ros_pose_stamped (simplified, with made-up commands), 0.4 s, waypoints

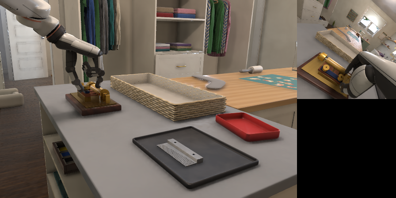R 663 -39 91, 8 -9 -99, 72 -68 12, 22, tips 20 37 176, 21 99 178, 9 62 106, -14 57 94, -30 56 84. Camera -135 -503 287, 92 28 -26, 29 -96 2
pose: {position: {x: 0.6634, y: -0.0387, z: 0.0914}, orientation: {x: 0.917, y: 0.395, z: 0.022, w: 0.056}}
gripper: {position: 0.0221}
thumb: {thumb_x: 0.0202, thumb_y: 0.0368, thumb_z: 0.1764}
index: {index_x: 0.0214, index_y: 0.0989, index_z: 0.1779}
middle: {middle_x: 0.0088, middle_y: 0.0615, middle_z: 0.1058}
ring: {ring_x: -0.0136, ring_y: 0.0570, ring_z: 0.0941}
little: {little_x: -0.0297, little_y: 0.0556, little_z: 0.0843}

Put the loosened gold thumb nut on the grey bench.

pose: {position: {x: 0.6597, y: -0.0348, z: 0.0907}, orientation: {x: 0.917, y: 0.395, z: 0.020, w: 0.056}}
gripper: {position: 0.0251}
thumb: {thumb_x: 0.0212, thumb_y: 0.0338, thumb_z: 0.1764}
index: {index_x: 0.0210, index_y: 0.0992, index_z: 0.1779}
middle: {middle_x: 0.0087, middle_y: 0.0615, middle_z: 0.1061}
ring: {ring_x: -0.0137, ring_y: 0.0570, ring_z: 0.0942}
little: {little_x: -0.0294, little_y: 0.0556, little_z: 0.0842}
